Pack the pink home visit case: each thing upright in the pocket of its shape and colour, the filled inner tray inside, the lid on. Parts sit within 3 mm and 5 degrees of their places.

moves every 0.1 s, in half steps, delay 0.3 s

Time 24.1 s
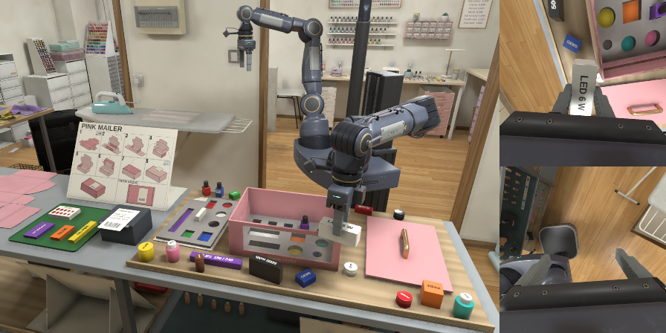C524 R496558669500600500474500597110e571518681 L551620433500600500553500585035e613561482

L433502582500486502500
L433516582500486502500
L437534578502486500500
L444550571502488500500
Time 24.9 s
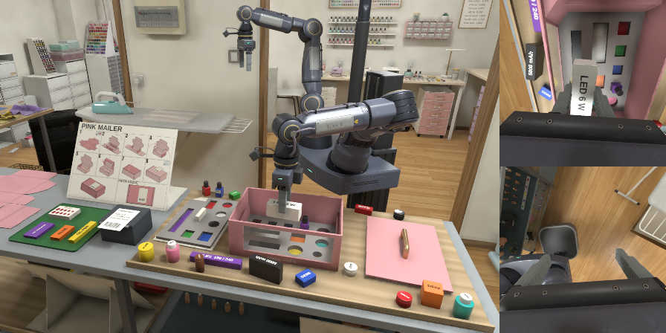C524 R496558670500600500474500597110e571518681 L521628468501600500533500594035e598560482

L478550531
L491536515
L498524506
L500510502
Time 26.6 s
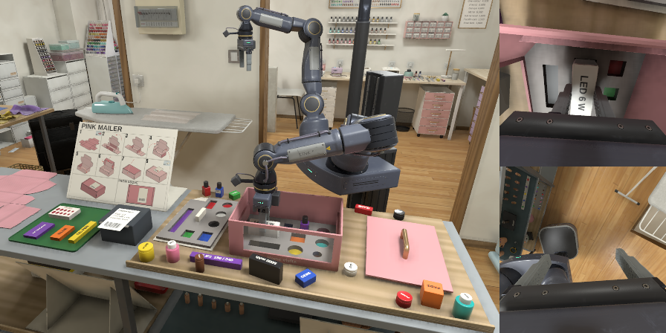C524 R496558670500600500474500597110e572518681 L510651481500600500525500597035e586574477

L502502500500498502508
L502500500500500500500
hold
hold
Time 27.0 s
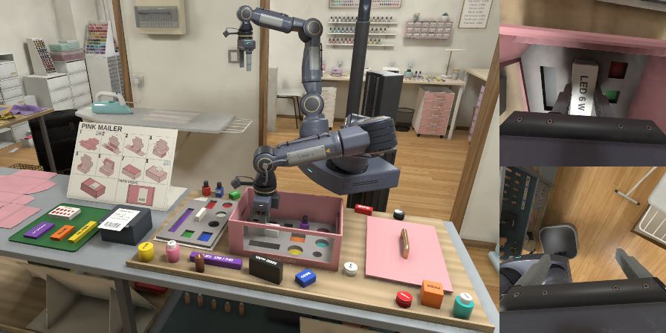C524 R496558670500600500474500597110e572518681 L510654481500600500525500597035e586575477

hold
hold
hold
L502480502
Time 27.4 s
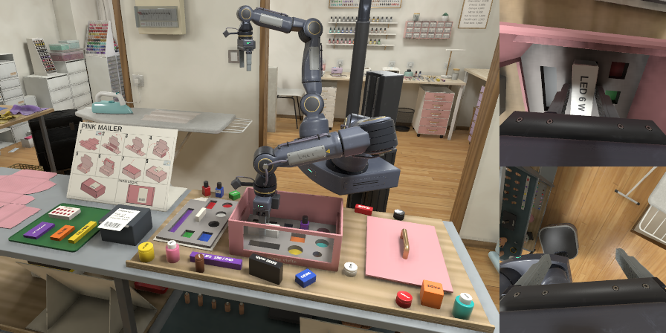C524 R496558670500600500474500597110e572518681 L510654481500600500525500597043e586575477

L502460500
L500442494
L501430484500502500500
L500422468500506500500
L501422452500510500491
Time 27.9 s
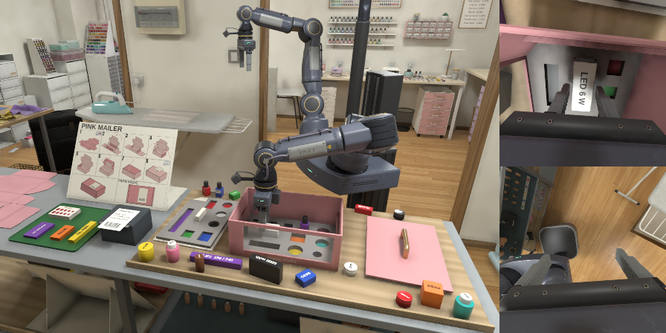C524 R496558670500600500474500597110e572518681 L510648480500600500525500597043e586573477

L500430438500510500500
L498440426500512500500
L499464416500514500500
L499488408498516500500
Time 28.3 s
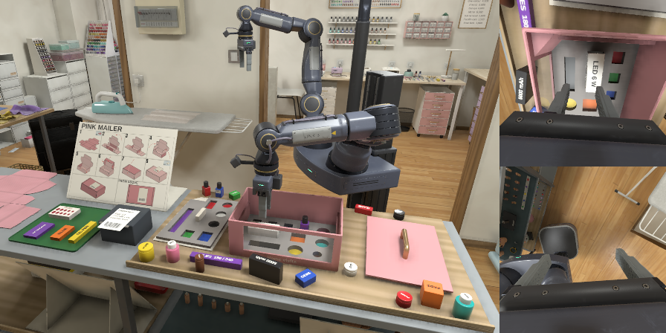C524 R496558670500600500474500597110e572518681 L510632472500600500530500595043e588567479

L498504406498516500500
L498516406498514500500
L498540426498512500500
L501562450498508500500
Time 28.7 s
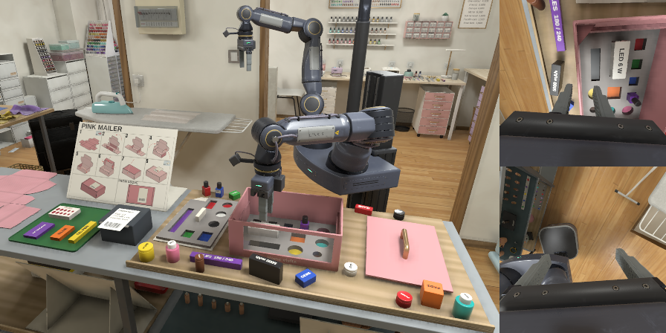C524 R496558670500600500474500597110e572518681 L509626453500600500540500591034e584569479

L502566470498504500500
L501556486498502500500
L502540494498502500500
L502522498
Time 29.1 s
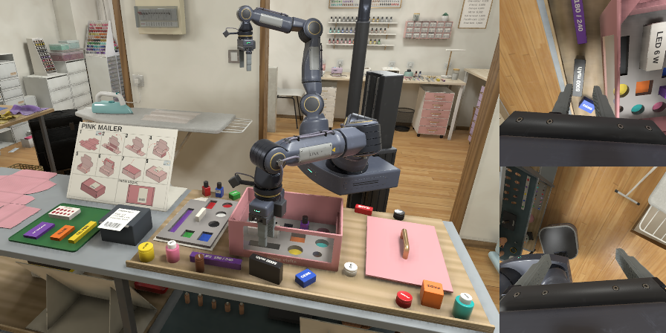C524 R496558669500600500474500597110e572518681 L509636438500600501547499588034e576578479

L502510502
hold
hold
hold
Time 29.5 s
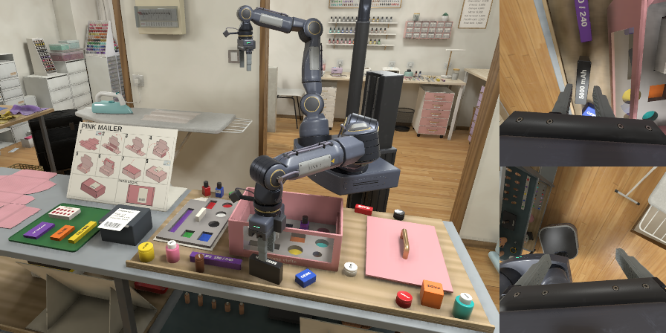C524 R496558670500600500474500597110e572518681 L509644437500600500548500587034e576583478

L500506500
L500516500
L500522500
L502526500
L502522502
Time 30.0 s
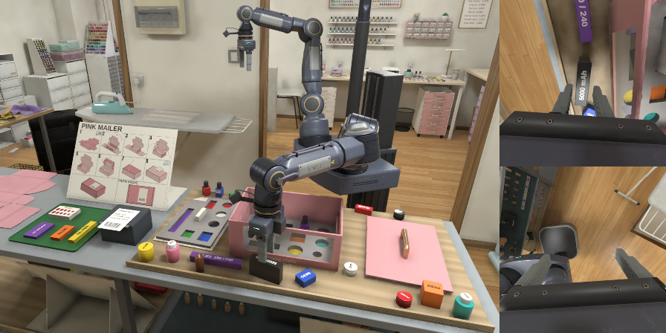C524 R496558670500600500474500597110e572518681 L509645437500600500548500588034e576583478

L502514502
hold
hold
L502498502500500500466
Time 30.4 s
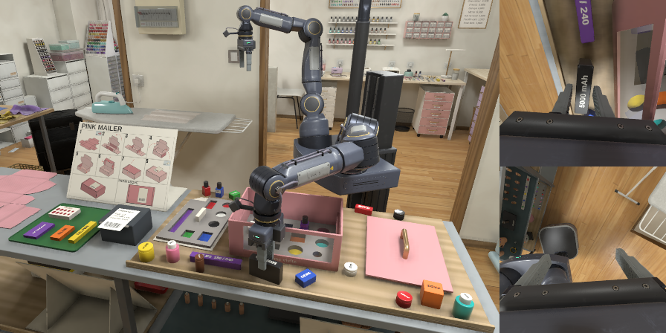C524 R496558669500600500474500597110e572518681 L509650437500600500548500588034e575586477

hold
hold
hold
hold
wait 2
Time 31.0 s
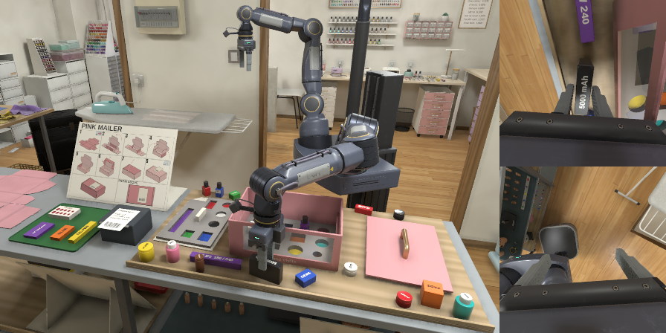C524 R496558670500600500474500597110e572518681 L509651437500600500548500588024e575587477

hold
L502478502
L502456502
L502430502
L502414504
L505398510
